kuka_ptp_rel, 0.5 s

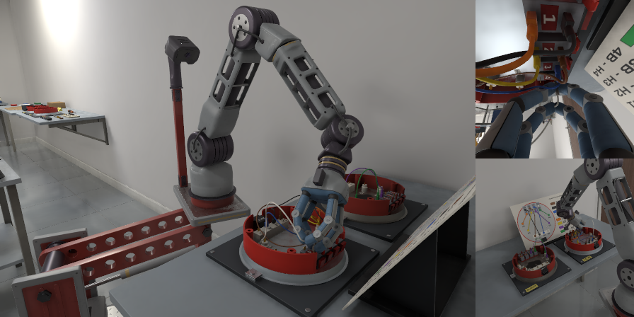R joints 69 26 113 -63 49 41, 352 -570 86, -57 -41 -71, 49 -87 11, 0, tips 19 -4 145, 18 10 148, -18 4 147, -18 -5 147. Torso joints 285. Base. Camera 22 -1037 414, 34 90 -27, 93 -36 -2

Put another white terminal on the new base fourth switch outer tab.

PTP_REL {A1 -0.02, A2 0.47, A3 -0.03, A4 -0.32, A5 -0.18, A6 0.52}
